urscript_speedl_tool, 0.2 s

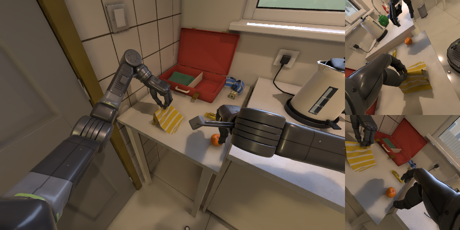R 152 354 309, 4 97 24, 17 -24 96, 70, tips 15 5 125, 23 89 126, 6 89 125, -10 40 66, -21 39 60. L -50 400 493, 12 99 -3, -95 12 29, 0, tips 16 -43 122, 23 -57 125, 7 -55 124, -10 -43 56, -22 -42 51. Base. Head 13 38. Camera 1337, -1 68 73, 100 2 0

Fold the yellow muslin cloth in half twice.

speedl(in_tool([0.000, 0.000, 0.000, 0.00, 0.00, 0.00]), a=5) # right
rq_move(69) # right
set_thumb([0.000, 0.000, 0.000]) # right
set_index([0.000, 0.000, 0.000]) # right
set_middle([0.000, 0.000, 0.000]) # right
set_ring([0.000, 0.000, 0.000]) # right
set_little([0.000, 0.000, 0.000]) # right
speedl(in_tool([-0.008, -0.009, -0.063, 0.12, -0.03, -0.28]), a=5) # left
rq_move(255) # left
set_thumb([0.000, 0.000, 0.000]) # left
set_index([0.000, 0.000, 0.000]) # left
set_middle([0.000, 0.000, 0.000]) # left
set_ring([0.000, 0.000, 0.000]) # left
set_little([0.000, 0.000, 0.000]) # left
set_base([0.000, 0.000, 0.00])
set_head([0.00, 0.00])
